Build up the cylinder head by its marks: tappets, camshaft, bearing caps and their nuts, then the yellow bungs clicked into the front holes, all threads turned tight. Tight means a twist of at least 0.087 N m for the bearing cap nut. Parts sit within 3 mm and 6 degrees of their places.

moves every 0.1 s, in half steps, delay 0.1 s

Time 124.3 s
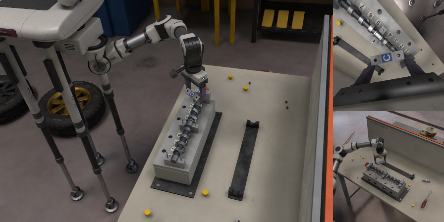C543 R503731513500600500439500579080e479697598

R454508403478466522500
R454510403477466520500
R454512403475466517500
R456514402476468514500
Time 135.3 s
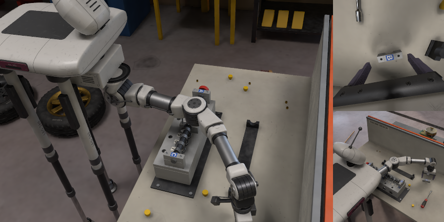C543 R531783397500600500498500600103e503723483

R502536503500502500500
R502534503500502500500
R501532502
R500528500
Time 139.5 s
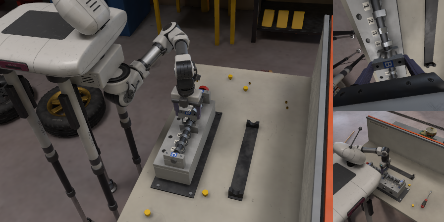C543 R495746501500600500593500465080e485702591

hold
R500500500
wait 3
R500502500
R499506503500498500500
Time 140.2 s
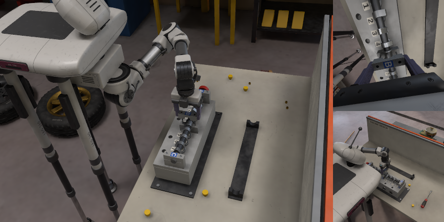C543 R495747501500600500594500465080e485702591

R499508503
R500508500
R500510500
R500510500
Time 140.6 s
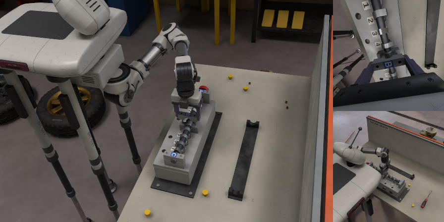C543 R495748502500600500594500466080e485703591

R500510500
R500510500
R500510500
R500510500
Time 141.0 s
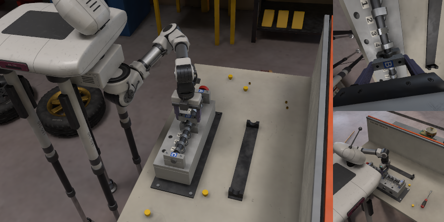C543 R495751502500600500594500465080e485704592

R500510500
R500510500
R500508500
R500508500
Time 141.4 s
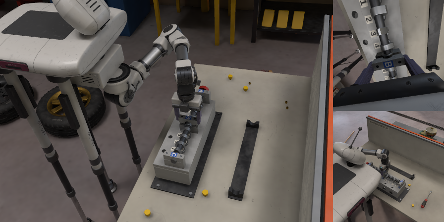C543 R495753502500600500594500465080e485705592

R500510500
R500510500
R500510500
R500510500
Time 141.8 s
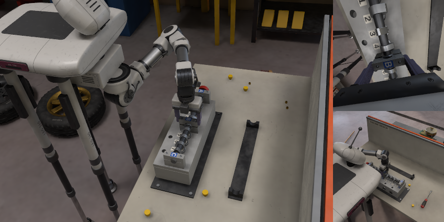C543 R495755502500600500594500465080e485706592

R500508500
hold
hold
R500500500
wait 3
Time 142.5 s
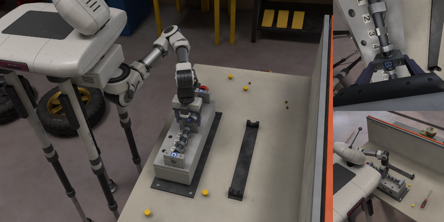C543 R495756502501600500594499465080e485707592

R500500500500500500515
hold
hold
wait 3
R500496500
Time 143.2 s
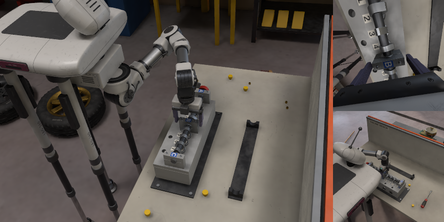C543 R495756502501600500594499465095e485707592

R500486500
R498472501
R498456501
R500450500
